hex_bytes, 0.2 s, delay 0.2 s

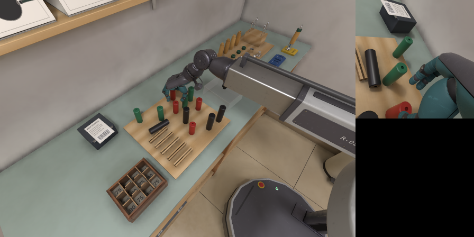R -14 553 512, 1 100 0, -99 1 13, 47, tips 15 16 122, 24 78 123, 6 79 123, -9 31 78, -19 33 70. Base. Camera 1538, 0 81 59, 100 0 0

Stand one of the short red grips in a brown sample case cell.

7EE7FF8188008008007E2800800800800800800800800800800800800800800800800800800
